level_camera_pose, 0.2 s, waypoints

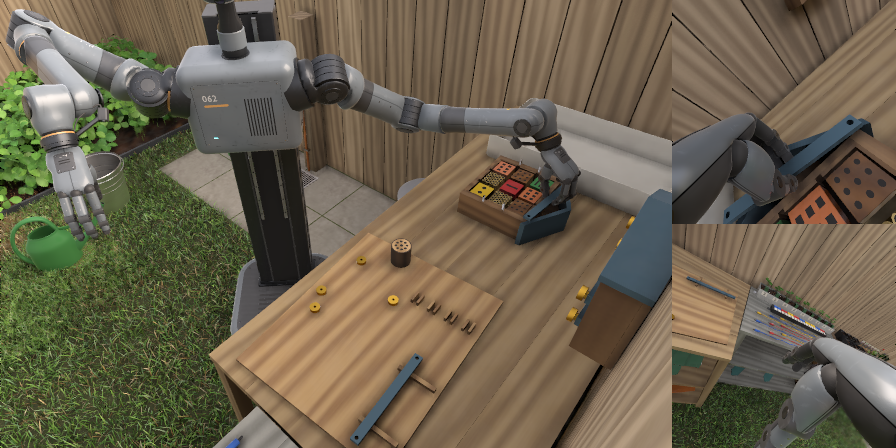R -517 623 727, 1 100 0, 37 0 -93, 96, tips 17 -13 122, 29 106 123, 6 107 125, -18 107 121. L 532 850 981, -1 100 -1, -64 0 77, 15, tips 16 -31 124, 25 -62 125, 6 -62 125, -13 -41 59. Base. Camera 946, -4 68 73, 100 5 0
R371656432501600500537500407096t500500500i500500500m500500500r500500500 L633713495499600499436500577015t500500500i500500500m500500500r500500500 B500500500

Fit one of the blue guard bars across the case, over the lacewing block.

R371656432500600499536499407096 L632709497499600499436500576001t502480493i499510497m500512495r500499499
